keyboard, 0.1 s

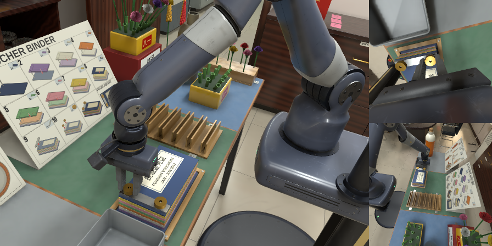R -65 536 489, 0 100 1, -94 0 33, 26. Base. Camera 621, 7 58 81, 99 -11 0

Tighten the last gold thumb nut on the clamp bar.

> e10 x26
